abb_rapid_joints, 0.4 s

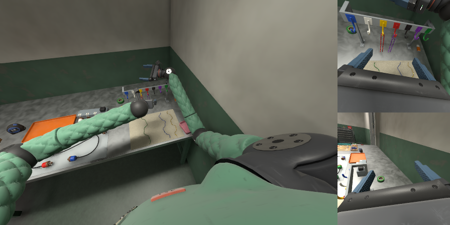R joints 30 15 -3 92 80 -59 108, 943 -197 280, 60 80 -7, 76 -54 36, 110. L joints 61 25 -83 121 11 -78 -105, 693 -133 212, 76 -33 -55, -37 -93 5, 110. Torso joints 764. Camera 136 -35 721, 60 -28 -75, -42 -91 0
T_ROB_R: MoveAbsJ [29.8,14.9,-2.7,91.8,79.8,-58.6,108.1], vmax, fine, tool0;
T_ROB_R: g_MoveTo 110.0;
T_ROB_L: MoveAbsJ [61.3,24.6,-83.0,121.3,11.3,-78.3,-105.4], vmax, fine, tool0;
T_ROB_L: g_MoveTo 110.0;
Set_torso [764.4];

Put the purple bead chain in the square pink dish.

T_ROB_L: MoveAbsJ [62.1,24.4,-84.4,121.2,13.1,-80.3,-106.6], vmax, fine, tool0;
